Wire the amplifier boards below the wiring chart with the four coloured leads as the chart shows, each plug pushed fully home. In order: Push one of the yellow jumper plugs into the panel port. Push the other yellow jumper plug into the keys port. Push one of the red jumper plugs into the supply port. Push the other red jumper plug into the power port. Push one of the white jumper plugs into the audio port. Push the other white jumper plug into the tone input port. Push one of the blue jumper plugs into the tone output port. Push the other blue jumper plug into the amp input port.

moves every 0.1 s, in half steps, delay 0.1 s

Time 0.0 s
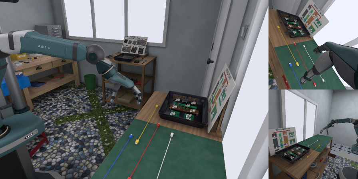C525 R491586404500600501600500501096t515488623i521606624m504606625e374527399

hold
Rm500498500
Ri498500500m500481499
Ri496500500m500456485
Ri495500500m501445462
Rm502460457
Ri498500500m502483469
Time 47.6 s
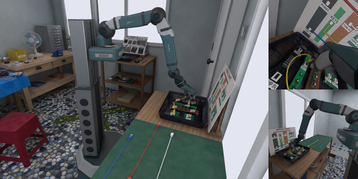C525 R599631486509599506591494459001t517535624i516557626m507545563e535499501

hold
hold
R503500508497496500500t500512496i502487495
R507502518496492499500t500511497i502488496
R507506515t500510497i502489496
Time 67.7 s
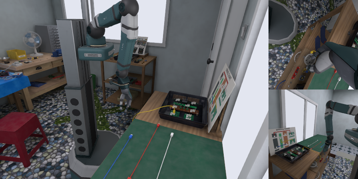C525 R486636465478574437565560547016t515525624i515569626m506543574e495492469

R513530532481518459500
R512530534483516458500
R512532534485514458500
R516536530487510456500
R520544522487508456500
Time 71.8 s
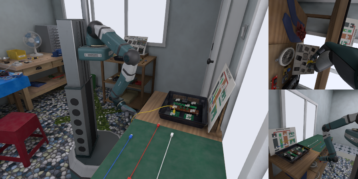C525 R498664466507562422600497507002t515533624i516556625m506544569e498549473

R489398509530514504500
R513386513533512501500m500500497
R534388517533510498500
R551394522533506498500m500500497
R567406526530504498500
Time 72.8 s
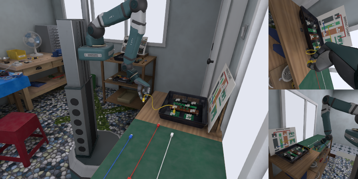C525 R522621479499592462600499496002t515534624i516556626m507545563e506484490

R615468531525510497500
R619482521525514494500
R620492514525520491500
R619500507527526490500
R619504504527528490500
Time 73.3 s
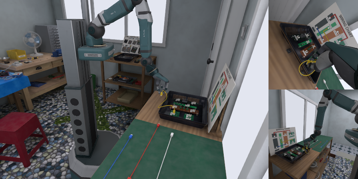C525 R556614487500599488598497481002t515533624i516556626m507545563e508478503

R620506503527528490500
R619510499525528488500
R613522487521526490500
R603536478515520493500
R578548478508512494500
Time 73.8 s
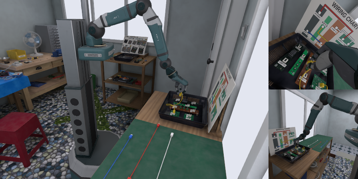C525 R589618487508599510590498456002t515533624i516556626m507545563e516493503

R549554481504506496500
R524548487
R506536494
R497518497
R497506497
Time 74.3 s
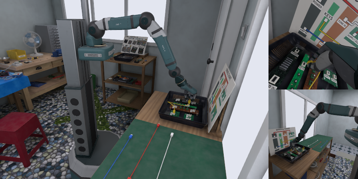C525 R598630484510599513588498452002t515533624i516556626m507545563e519506502

R499500499499500499500
hold
R500500500
R501502501t502513496i503487495
R504506507503502503500t501512496i502488495
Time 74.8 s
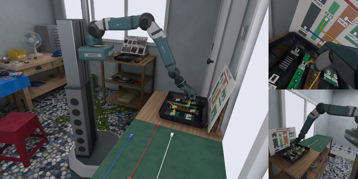C525 R598630484510599512588497452002t515533624i516556626m507545563e519507502

R507510510504502504500t501511497i501489496
R506510506t501510497i501490496
R504508501t502509497
R501504504i501491497
R501502507t501509498i501491497
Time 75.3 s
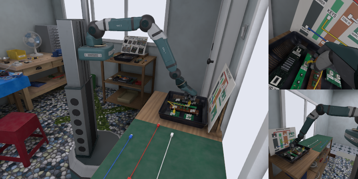C525 R600632485509599514587499452002t515533624i516556625m507545563e520509503

R503502508500498500500t501508498
R504502507
R503504506
R503506506
hold
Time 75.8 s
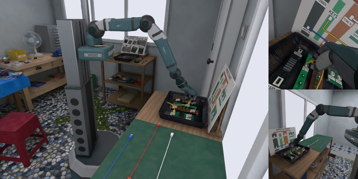C525 R600632487509599514588499452002t515533624i516556626m507545563e520510504

hold
hold
hold
R499504501t501514496i502487495m500500501
R497508500t503525490i505476488m500500502
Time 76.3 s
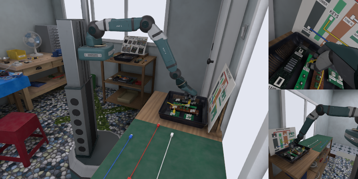C525 R601633487509599514588499452001t515533624i516555625m507545563e520510504

R497514500t505536482i508465479m500500501
R497516500
R497516500m500500499
R496516499t506535482
R496518499i508465479m500500499
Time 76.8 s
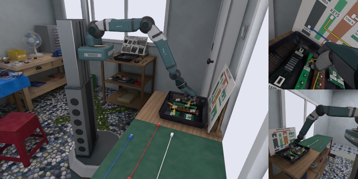C525 R600634487509599514588499452000t514535624i516554625m507545564e520511504

R497516500
R497516500
R497518500
R496520499
hold
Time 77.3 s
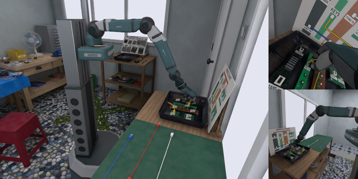C525 R600635487509599514588499452000t514535624i516555625m507545563e520512504

R494522500
hold
hold
R499508499t505535483i508464479
R496514499t503523491i504477489m500500502
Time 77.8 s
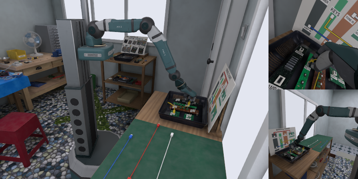C525 R600635487509599514588499452000t514535624i516555626m507545563e520512504

Rt502503499i501499498m500499508
R494512500t501492501i499512500m500499509
R497510500t500490501i498513500m500499508
R500498500t500489501i498512500m500499505
R500472500t500495500i499505500m499500504
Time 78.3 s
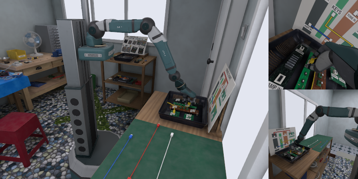C525 R600636487508599514588499452015t515526625i515568625m507543574e520512504

R497448497t500499500i499500500
R481426485496498501500i500498500m500501500
R460418469493498504500t500501500m500500499
R432442447489496506500
R409474430485496507500
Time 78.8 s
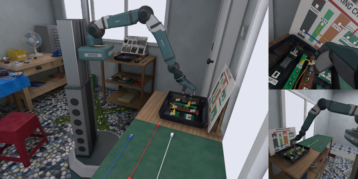C525 R591619480507599509589498454016t515525625i515569625m506543575e515494501

R400492422485496510500
R397496419485496510500
R396498418485498510500
R396498418485498510500
R394500416485498513500
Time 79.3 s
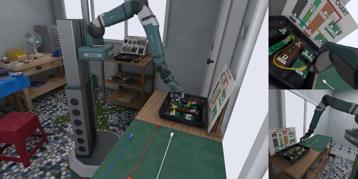C525 R563618458499600494590499456016t515525625i515568625m506543575e505485488

R397506419486500511500
R409528427487502510500
R424552437490504507500
R446556455494504506500
R466544472496502504500
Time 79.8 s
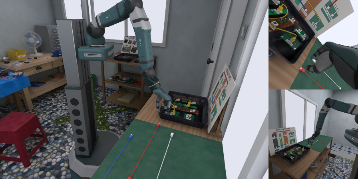C525 R542626441491598485589501455016t515525625i515568625m506543575e499489476

R481524485
hold
hold
hold
R499516496499502499500
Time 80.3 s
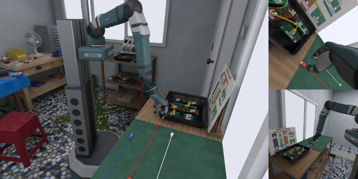C525 R539629439490598484589502455016t515525625i515568625m506543575e499492474

R498536490500504497500
R500546489500504497500
R498548490
R497540494499502499500
R499526499
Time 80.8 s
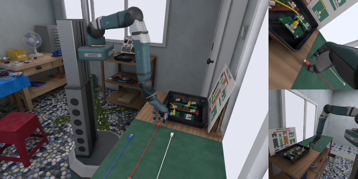C525 R539640436491598483588500452016t515525625i515568625m506543575e500503471

R500512500
hold
hold
R496502501t500506500i500495500
R494502503
Rt500505500i500495500
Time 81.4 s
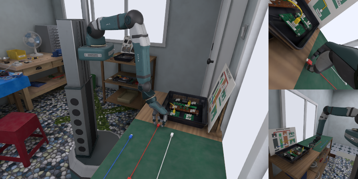C525 R538642436491598483588499452012t515528625i515566626m506543575e500504470

Rt499505500i500495500
Rt499505500i500495500
Rt500505500i501494500
Rt500505500i500494500
Rt500503499i500497499
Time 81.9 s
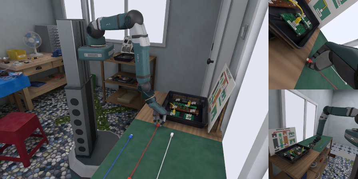C525 R538642437491598483588499452002t515534625i516560626m506543575e500504470

R500502500501502499500t501504498i501496498m500500498
R501502496508514494500m500500497
R501500493517526488500m500500497
R503500491521534484500i500497499m500500497
R504500490521540481500
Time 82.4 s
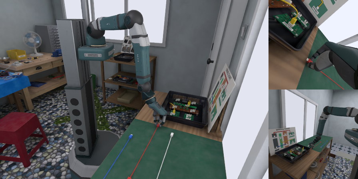C525 R539642436495600492580499440002t515534624i516559625m506544572e499505469

R503500489520540480500
R501500490518540479500
R500502492517540477500
R498502490515540476500
R497502492515538473500
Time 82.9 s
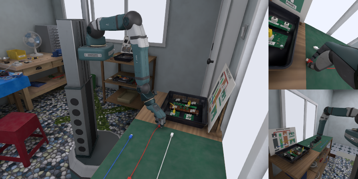C525 R540643434516598509552499414002t515534624i516559625m506544570e498507467

R497502492514538472500
R496504493511536469500
R494504494508534466500
R494504494507532465500
R494506494507532462500
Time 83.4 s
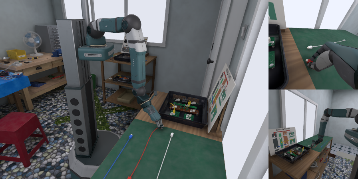C525 R540643432547588509519500402002t515534624i516559625m506544570e497512466

R493508496504530459500
R494508497501526459500
R494508497500520463500
R494508497498516467500
R496504499498510479500t499503499m500500499
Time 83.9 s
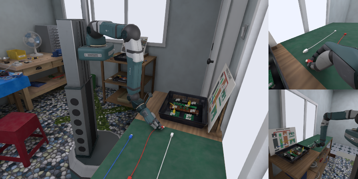C525 R540643431576565497495501400002t516534624i516559625m506544570e496524465

hold
hold
R501476499500496508500t499506499i500496499
R506450500499492518500t500510497i502491497m500500499
R520434503497484525500t501515495i502486495m500500497
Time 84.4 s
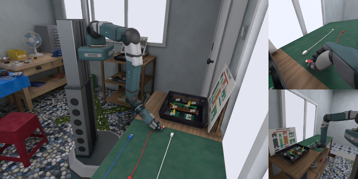C525 R540640431577563496494500400002t515535624i516559625m506544570e496518464

R535428509496476533500
R548432514493470535500i502486495m500500497
R557440516493466535500m500500497
R560450519492466534500m500500497
R561458521492464531500
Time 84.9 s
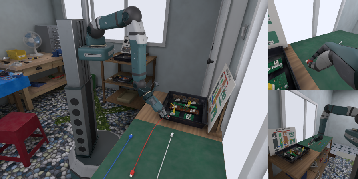C525 R550623434554584508520497402000t515536624i516558625m506544565e498495472

R561472521489462528500m500501498
R562484522486460526500
R564494523485460524500
R564498523483460523500
R564500523485460521500
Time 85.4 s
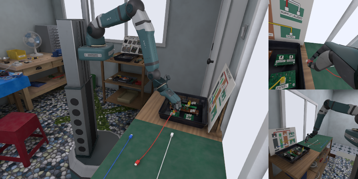C525 R566619440527596511555494417001t515536624i516558625m506545563e503492480

R564502526483460520500
R568512528482460519500
R568526528482460516500
R563544525483466512500
R553554521487472507500
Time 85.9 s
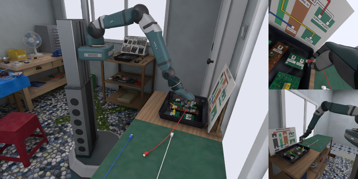C525 R581622446508600502581495442001t515536624i516558625m506545563e509498484

R533550512492484503500
R514540505
R503528503
R500518506
R504508510500498500500
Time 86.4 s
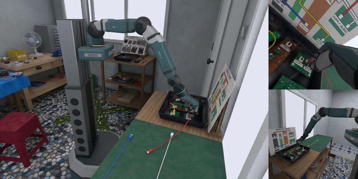C525 R589634449504600496588494453001t515536624i516558625m506545563e513513486

R506504511
R506496514500498500500
R509490517500498500500
R510490518500496500500
R507494518t503513496
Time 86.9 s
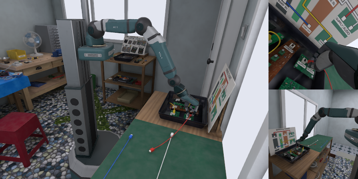C525 R590634452504600496589495455001t514536624i516558625m506545563e514512488

R504490513
R501484504
R499486499
R494492494
hold
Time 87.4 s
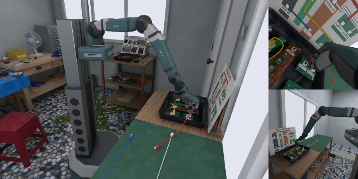C525 R591631454504600496590495456001t514536624i516558625m506545563e514509489

R497498497
hold
hold
R501504507504504499500t503512496i502487495
R504508513508508497500t503511497i502489496
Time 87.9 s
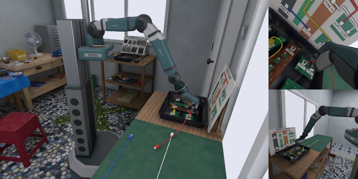C525 R590631454505600497589495455001t515536624i516558625m506545563e514509489

R506508508t503510497i502490496
R504508501501502499500t502509497i501491497
R501506501i501492498
R501504504t501508498
R503502508
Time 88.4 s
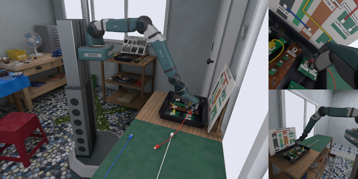C525 R591632455506600500588495452001t516535624i516559625m506545563e514510489

R503504508500498500500
R503502506i501492497
hold
hold
hold
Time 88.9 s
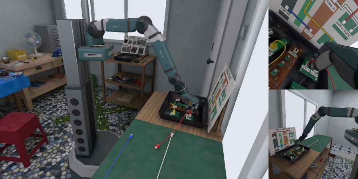C525 R592633456506600500588495453002t515535624i516558625m506545563e515511490

R500504500t501513496i502487496m500500501
R497508500t503525490i505476489m500499502
R497512500t505536482i507466481
R497516500i507466480m500501500
R497518500t505535482i507466480m500501499
